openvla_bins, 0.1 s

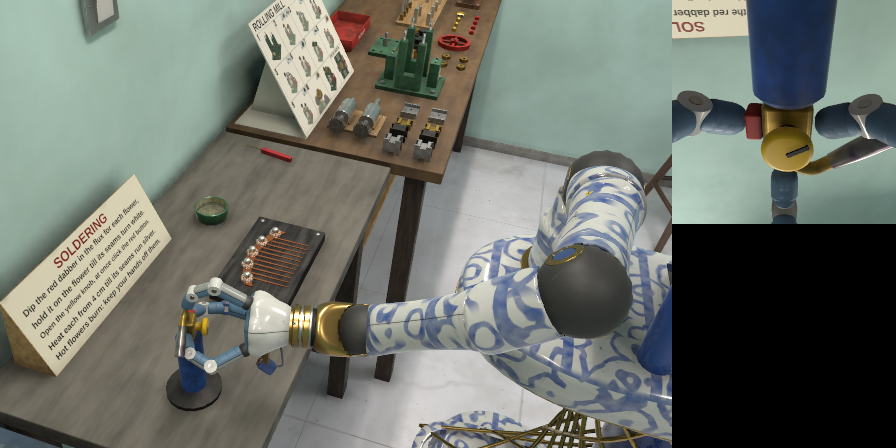R -211 131 907, -100 -7 -1, 0 14 -99, 45, tips 0 -33 134, 25 15 133, -25 15 132. Base. Camera 821, 6 -79 -61

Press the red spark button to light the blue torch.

128 128 128 128 128 128 71 128 127 129 127 127 128 129 127 128 128 128 128
